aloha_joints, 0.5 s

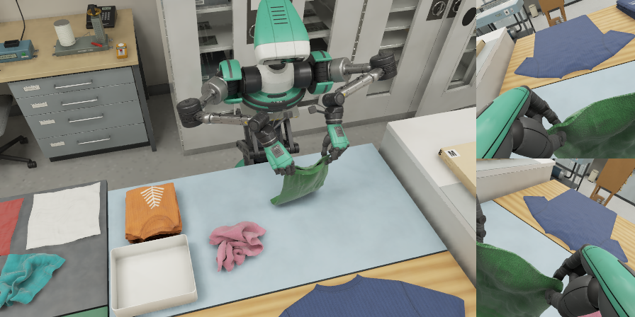R joints 110 42 -77 91 88 -69 40, 604 -78 1046, -9 29 -95, 96 28 -1, 0, tips 16 39 123, 17 58 125, 7 45 63, -10 42 56, -22 42 51. L joints 139 40 -108 106 82 -68 91, 572 71 1044, 8 -29 -95, -96 -28 0, 0, tips 16 -38 123, 16 -57 125, 7 -45 63, -10 -43 56, -22 -42 51. Torso joints 174. Base. Camera 1510 -416 2077, -69 12 -71, 17 98 -1
[2.420, 0.700, -1.889, 1.856, 1.437, -1.184, 1.596, 0.00, 0.016, -0.038, 0.123, 0.016, -0.057, 0.125, 0.007, -0.045, 0.063, -0.010, -0.043, 0.056, -0.022, -0.042, 0.051, 1.922, 0.740, -1.338, 1.586, 1.538, -1.207, 0.699, 0.00, 0.016, 0.039, 0.123, 0.017, 0.058, 0.125, 0.007, 0.045, 0.063, -0.010, 0.042, 0.056, -0.022, 0.042, 0.051, 0.174, 0.000, 0.000, 0.000]

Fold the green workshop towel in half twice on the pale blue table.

[2.336, 0.677, -1.902, 1.749, 1.432, -1.131, 1.528, 0.00, 0.017, -0.050, 0.119, 0.018, -0.046, 0.120, 0.007, -0.045, 0.063, -0.010, -0.042, 0.056, -0.022, -0.042, 0.051, 1.881, 0.642, -1.354, 1.431, 1.532, -1.187, 0.631, 0.00, 0.016, 0.049, 0.120, 0.018, 0.046, 0.120, 0.007, 0.045, 0.063, -0.010, 0.042, 0.056, -0.022, 0.041, 0.051, 0.174, 0.000, 0.000, 0.000]
